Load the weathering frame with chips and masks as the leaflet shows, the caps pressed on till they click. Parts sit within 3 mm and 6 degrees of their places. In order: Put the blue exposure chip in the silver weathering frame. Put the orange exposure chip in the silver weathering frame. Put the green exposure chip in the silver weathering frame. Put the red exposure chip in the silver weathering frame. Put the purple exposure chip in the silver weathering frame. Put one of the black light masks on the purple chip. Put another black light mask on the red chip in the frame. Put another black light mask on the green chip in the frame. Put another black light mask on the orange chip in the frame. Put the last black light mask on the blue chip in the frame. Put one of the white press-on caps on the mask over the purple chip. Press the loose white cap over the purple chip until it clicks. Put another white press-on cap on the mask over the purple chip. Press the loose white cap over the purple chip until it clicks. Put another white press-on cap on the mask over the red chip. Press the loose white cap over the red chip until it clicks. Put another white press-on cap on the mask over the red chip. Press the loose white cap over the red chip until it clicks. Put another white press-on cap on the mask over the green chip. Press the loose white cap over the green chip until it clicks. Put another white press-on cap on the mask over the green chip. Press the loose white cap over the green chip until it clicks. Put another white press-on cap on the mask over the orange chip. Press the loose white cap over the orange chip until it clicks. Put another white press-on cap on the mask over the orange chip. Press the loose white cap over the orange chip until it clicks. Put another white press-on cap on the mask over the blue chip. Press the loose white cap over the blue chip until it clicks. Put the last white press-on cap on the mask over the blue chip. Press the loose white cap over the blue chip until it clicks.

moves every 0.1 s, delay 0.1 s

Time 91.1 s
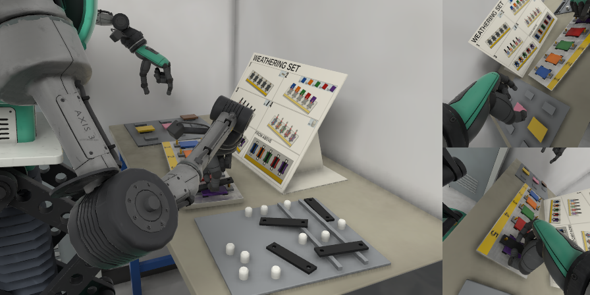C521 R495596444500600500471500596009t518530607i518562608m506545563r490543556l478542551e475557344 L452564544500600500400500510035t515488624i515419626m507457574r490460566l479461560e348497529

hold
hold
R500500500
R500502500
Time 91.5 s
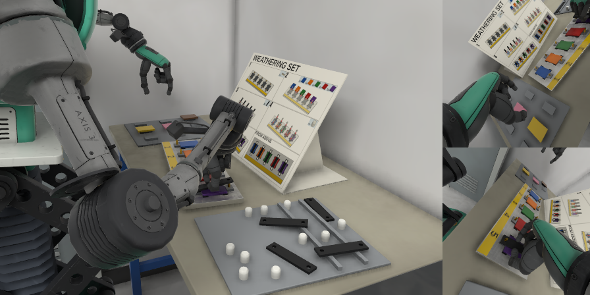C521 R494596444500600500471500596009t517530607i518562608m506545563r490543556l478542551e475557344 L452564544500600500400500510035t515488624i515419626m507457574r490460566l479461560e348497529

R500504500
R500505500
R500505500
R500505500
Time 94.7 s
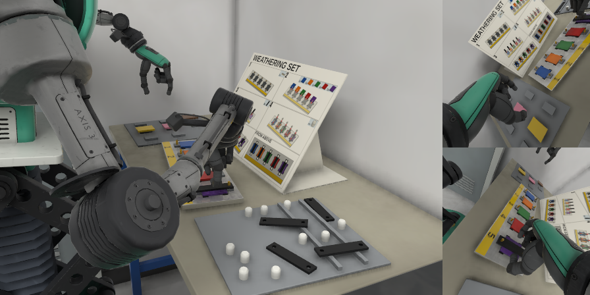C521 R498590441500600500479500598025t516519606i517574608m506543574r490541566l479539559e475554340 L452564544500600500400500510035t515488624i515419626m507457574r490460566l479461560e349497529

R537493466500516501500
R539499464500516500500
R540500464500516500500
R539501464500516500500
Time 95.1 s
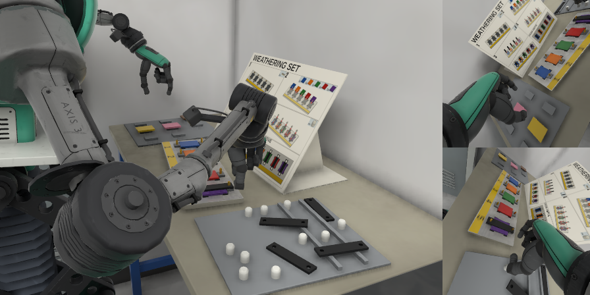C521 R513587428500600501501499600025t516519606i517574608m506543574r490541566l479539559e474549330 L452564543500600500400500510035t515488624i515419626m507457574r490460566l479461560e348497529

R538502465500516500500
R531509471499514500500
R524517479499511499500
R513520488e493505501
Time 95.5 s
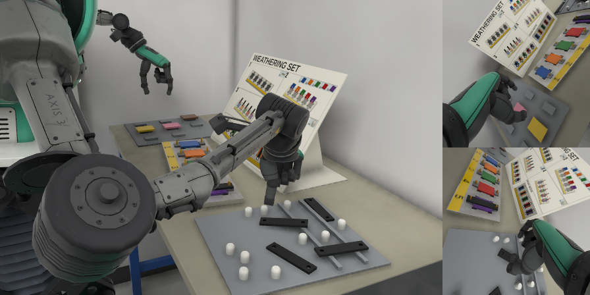C521 R527590415499600500522500598025t516519606i517574608m506543574r490541566l479539559e472546326 L452564543500600500400500510035t515488624i515419626m507457574r490460566l479461560e348497529

R505515495500502499500
R500509499
R500505500500500500500
hold
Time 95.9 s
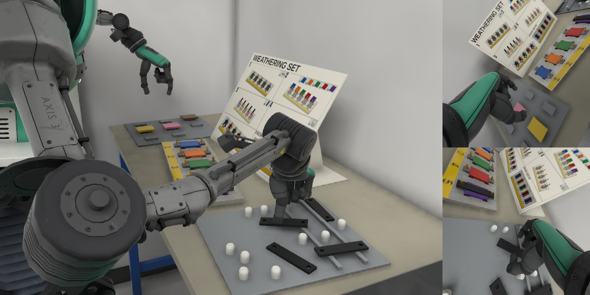C521 R529595413500600501525499597025t516519606i517574608m506543574r490541566l479539559e471547326 L452564544500600500400500510035t515488624i515419626m507457574r490460566l479461560e349496529

hold
hold
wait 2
R499506501t500503500i500495499
R499512501t500504500
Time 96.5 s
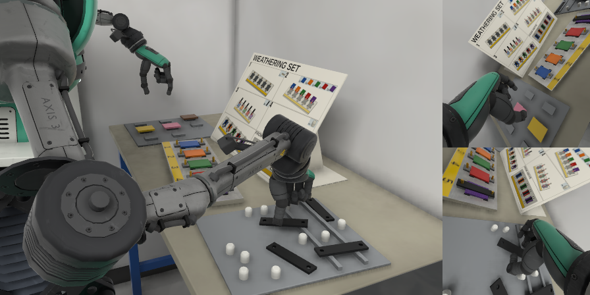C521 R529596413500600501525500597025t516519606i517574608m506543574r490541566l479539559e471547326 L452564544500600500400500510035t515488624i515419626m507457574r490460566l479461560e349496529

R499514501499500500500i501495500
R500511501t501502500i501495500
Ri501495500
R500502500t501503500i500495500
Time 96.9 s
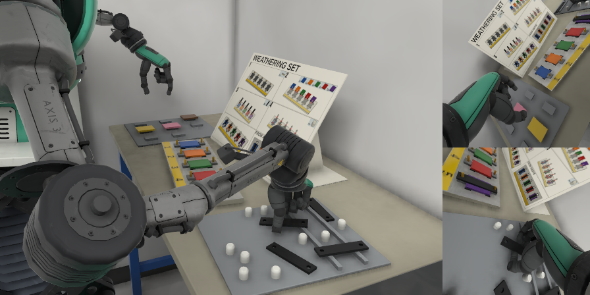C521 R529601414500600500525500597017t517523606i518566607m506543574r490541566l479539559e470549328 L452564544500600500400500510035t515488624i515419626m507457574r490460566l479461560e349496529

Rt500504500i500495500
Rt500504500i500495500
Rt500504500i500495500
Rt501504500i501495500
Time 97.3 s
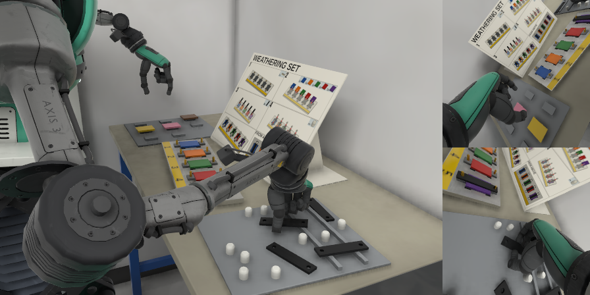C521 R529601413500600500525500597010t517527606i518561608m507543574r490541566l479539559e470549328 L452564544500600500400500510035t515488624i515419626m507457574r490460566l479461560e349496529

Rt500500499i500499500
Rt500503499i500497498m500500498r500500498l500500499
Rt500504498i501496497m500500497r500500497l501500497
Rt500506498i501494497m500500497
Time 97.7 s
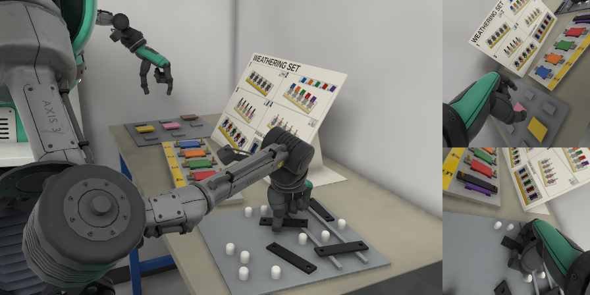C521 R529601413500600500525500597009t517529606i518562608m507543572r490541565l479539558e470549328 L452564544500600500400500510035t515488624i515419626m507457574r490460566l479461560e349496529

Ri501492496m500500497r500500497l501501497
Rt500504498m500500497r500500497
Rm500500497r500500497l500500498
R500493500500499500500m500500497r500500497l500500498
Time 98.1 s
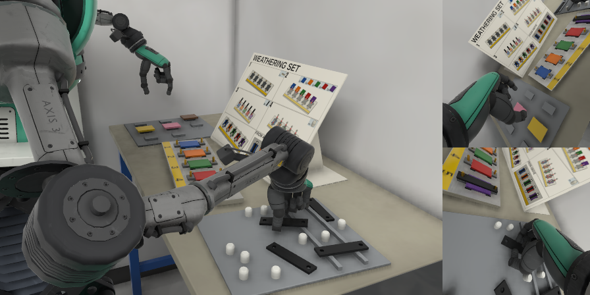C521 R529601413500600500525500597008t517529607i518562609m507543569r490541561l479540555e470549328 L452564543500600500400500510035t515488624i515419626m507457574r490460566l479461560e349496529

R499479501500498500500
R494468508500496499500m500500497r500501497l500501498
R485466520500492500500
R474475532500489500500
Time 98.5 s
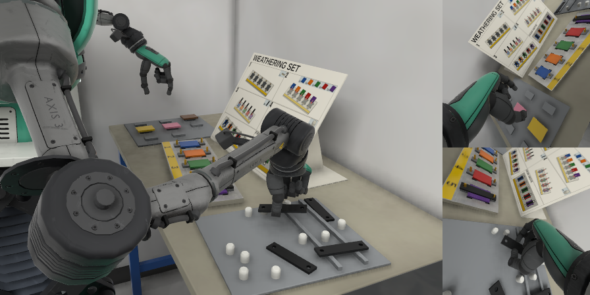C521 R526591417500600500519500598008t518529607i518562609m507543565r490541558l479540553e473547327 L452564543500600500400500510035t515488624i515419626m507457574r490460566l479461560e349496529

R468487541500488500500m500501498r499501498l500501499
R465497544500488501500
R465500545501489501500
R465500545501489500500
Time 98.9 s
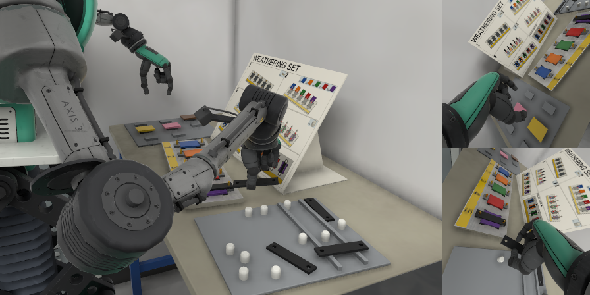C521 R513587434500600500502500600009t518529607i518562609m507544563r490542556l478541551e476552337 L452564544500600500400500510035t515488624i515419626m507457574r490460566l479461560e349496529

R464500545500488500500
R464499545500488500500
R464500545500488500500
R467503542501490500500
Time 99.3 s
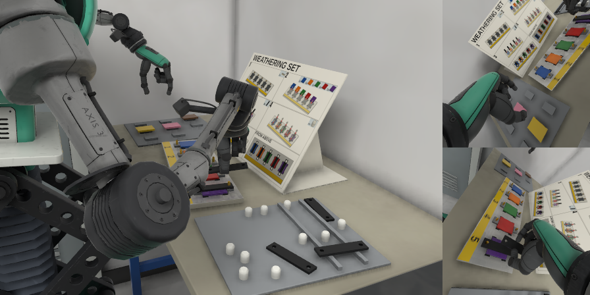C521 R500587449500600499488501599009t518529607i518562609m507544563r490542556l478541551e478556347 L452564544500600500400500510035t515488624i515419626m507457574r490460566l479461560e349496529

R471507536501492500500
R479511525500495500500
R489512513
R497511504
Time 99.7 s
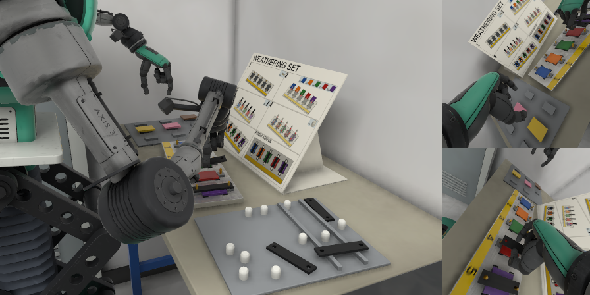C521 R489591463500600499478501597009t518529607i518562609m507544563r490542556l478541551e478560360 L452564544500600500400500510035t515488624i515419626m507457574r490460566l479461560e349496529

R499507500
R500504500501500500500
R500501500
hold
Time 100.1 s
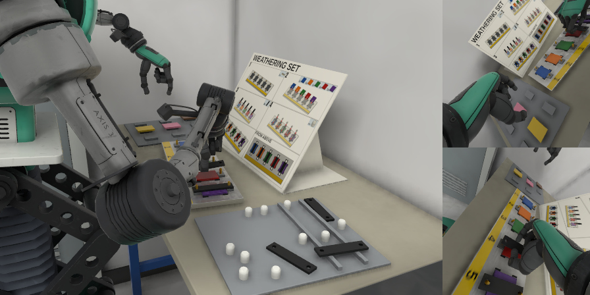C521 R489594463500600500478500597009t518529607i518562609m507544563r490542556l478541551e477560360 L452564544500600500400500510035t515488624i515419626m507457574r490460566l479461560e349496529

hold
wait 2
R500501499
R501502499
R501504498
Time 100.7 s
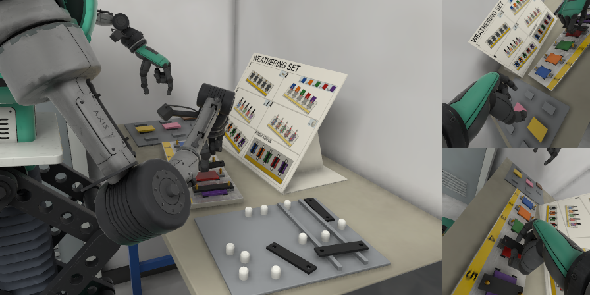C521 R489594463500600500478500597009t518529607i518562609m507544563r490542556l478541551e477560360 L452564544500600500400500510035t515488624i515419626m507457574r490460566l479461560e349496529

R501505499
R500505499
R500499500
hold
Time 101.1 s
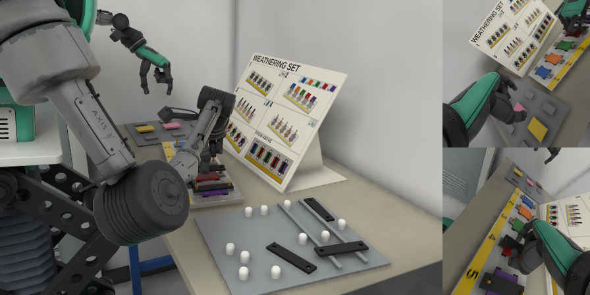C521 R489595462501600500478500597009t518529607i518562608m507544563r490542556l478541551e477560359 L452564543500600500400500510035t515488624i515419626m507457574r490460566l479461560e349496529

hold
hold
Rt498504497m500501500r500501499l500501499
hold
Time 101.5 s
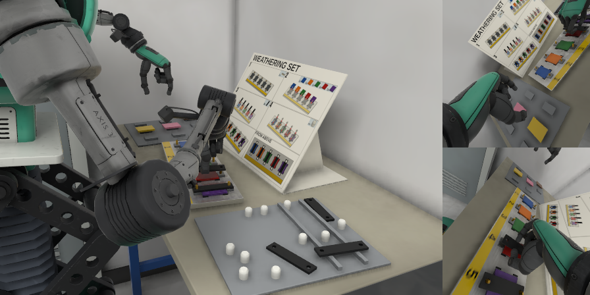C521 R489594462500600500478500597009t518529607i518562608m507544563r490542556l478541551e477560360 L452564544500600500400500510035t515488624i515419626m507457574r490460566l479461560e349496529

R500501500
R500502500
R500504500
R500505500
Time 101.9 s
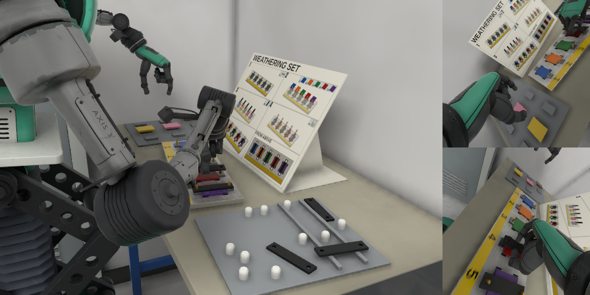C521 R489595462500600500478500597009t517529607i518562608m507545563r490543555l478542551e477560360 L452564544500600500400500510035t515488624i515419626m507457574r490460566l479461560e349496529

R500500500
hold
hold
hold
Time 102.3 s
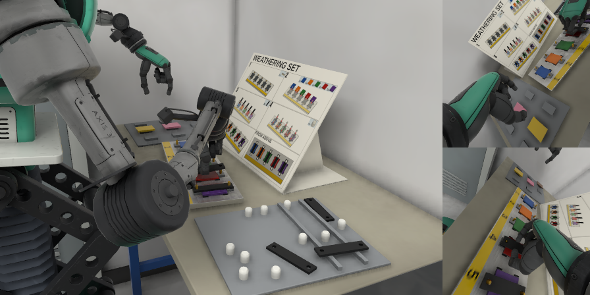C521 R489595462500600500478500597009t517529607i518562608m507545563r490543555l478542551e477560360 L452564544500600500400500510035t515488624i515419626m507457574r490460566l479461560e349496529

hold
R501499500
hold
R500500500
R500502500
R500504500
R500505500
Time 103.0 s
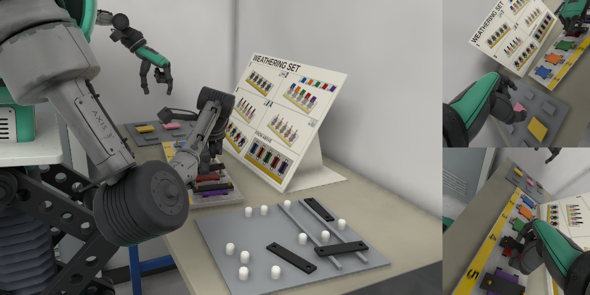C521 R489595462500600500478500597009t517529607i518562608m507545563r490543555l478542551e476560359 L452564544500600500400500510035t515488624i515419626m507457574r490460566l479461560e349496529

R500505500
R500505500
R500505499
R500505499
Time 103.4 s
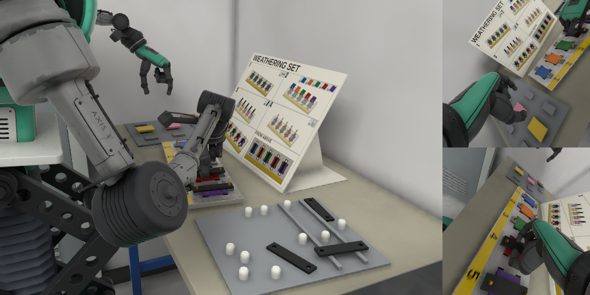C521 R489597462500600500478500597009t517529607i518562608m507545563r490543555l478542551e476561359 L452564544500600500400500510035t515488624i515419626m507457574r490460566l479461560e349496529

hold
R500500500
R500499500
hold
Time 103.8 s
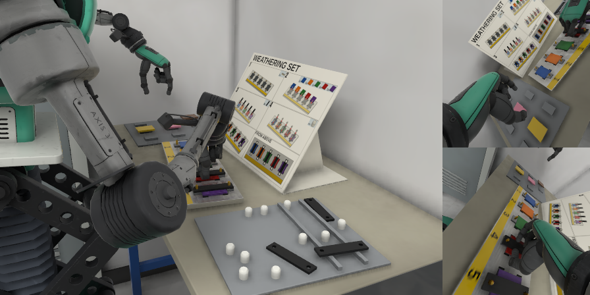C521 R489598462500600500478500597009t517530607i518562609m507545563r490543555l478542551e476561359 L452564543500600500400500510035t515488624i515419626m507457574r490460566l479461560e349496529

hold
hold
hold
Rt500503498i502493497
Rt500501499i501497499
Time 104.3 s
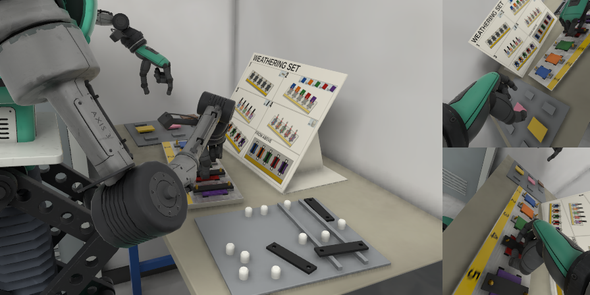C521 R489598462500600500478500597009t517530607i518562609m507545563r490543555l478542551e476561359 L452564544500600500400500510035t515488624i515419626m507457574r490460566l479461560e349496529

Rt500499500i500501500
hold
Rt499498500i499502500
Rt499496500i499505500m500499502r500499502l500499501
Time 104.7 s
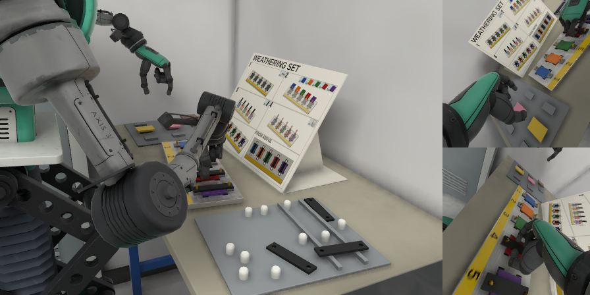C521 R489598462500600500478500597011t516528607i518563609m507545563r490543555l478542551e476561359 L452564544500600500400500510035t515488624i515419626m507457574r490460566l479461560e349496529

Rt500491500i499510499m500499505l501497503
Rt500491501i499510499m500498507r500499505l501497504
Rt500495500m500499507l500500504
Rm500500506r500499506l500500503
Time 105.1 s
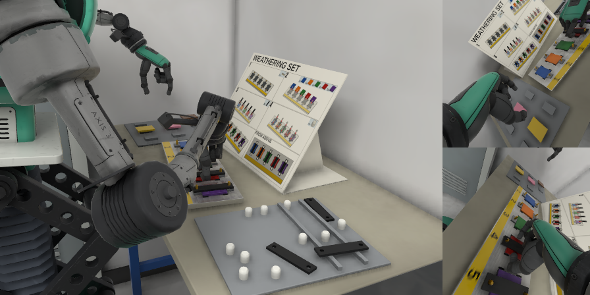C521 R489598462500600500478500597024t516519607i516574608m507543570r490541560l478540555e476561359 L452564544500600500400500510035t515488624i515419626m507457574r490460566l479461560e349496529

Rt500500499r500499505
Rr500499504l501500502
R500499500r500500502
Rl500500502
R500497500r500500501
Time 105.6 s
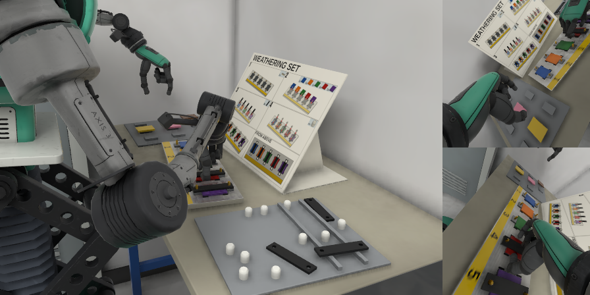C521 R489598462500600500478500597025t516519606i516575608m507544574r490540565l478540557e476561359 L452564544500600500400500510035t515488624i515419626m507457574r490460566l479461560e349496529

R501488498l500500501
R503476495500502500500l501500501
R510474482500508500500
R517480467500515500500
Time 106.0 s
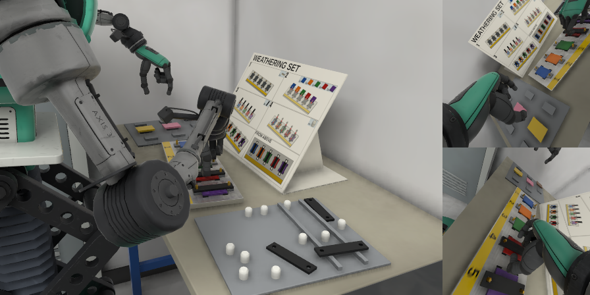C521 R490591461500600500480500598025t516519606i516575608m507544574r490540566l478540559e477559357 L452564544500600500400500510035t515488624i515419626m507457574r490460566l479461560e349496529

R523489455500519501500l500499501
R525495452500520501500
R526499451499520500500
R526501452499520500500
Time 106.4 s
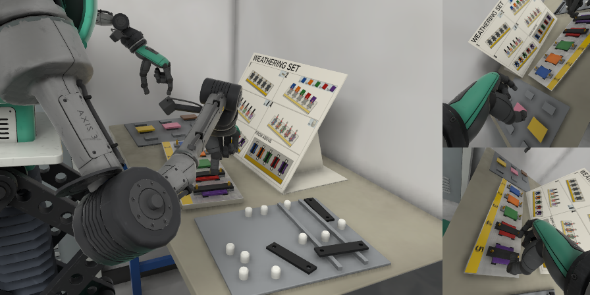C521 R499587443500600501506499600025t516519606i516575608m507544574r490540566l478539560e473555339 L452564543500600500400500510035t515488624i515419626m507457574r490460566l479461560e349496529

R526500452499520500500
R526500452500520500500e482482464
R526500452500519500500
R525500452499519500500
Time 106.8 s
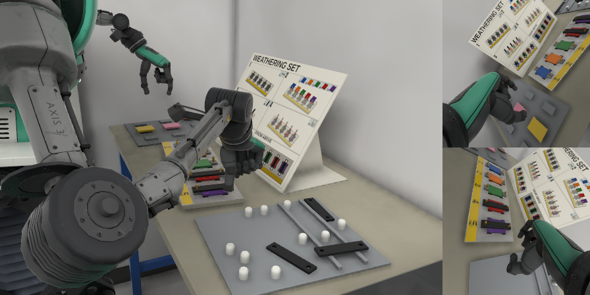C521 R509587427500600500530500595025t516519606i516575608m507544574r490540566l478539560e469549327 L452564544500600500400500510035t515488624i515419626m507457574r490460566l479461560e349496529

R525500452499520500500
R525500452499520500500
R526500451500520500500e480485481
R526501452500519499500
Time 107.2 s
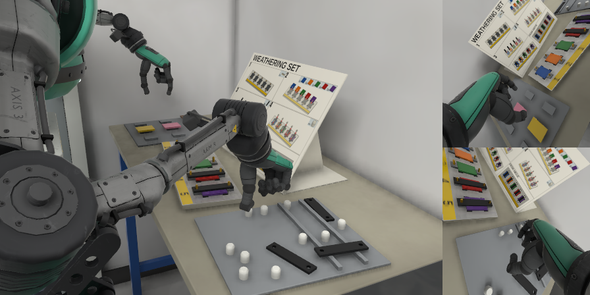C521 R519587407499600500555500583025t516519606i516575608m507544574r490540566l478539560e462541315 L452564544500600500400500510035t515488624i515419626m507457574r490460566l479461560e349496529

R522509458499516500500
R518517466499512500500
R511520479
R505517491
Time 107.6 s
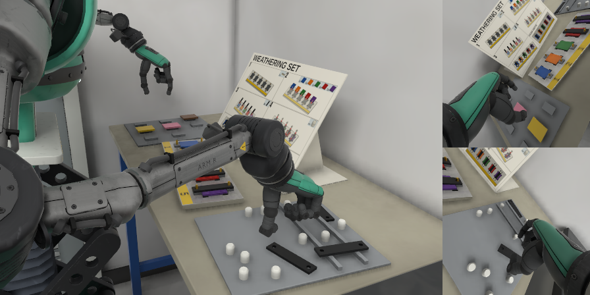C521 R529592389499600501573500568025t516519606i516575608m507544574r490540566l478539560e454538311 L452564543500600500400500510035t515488624i515419626m507457574r490460566l479461560e349497529

R501511498
R500506500
hold
R500501500500501500500
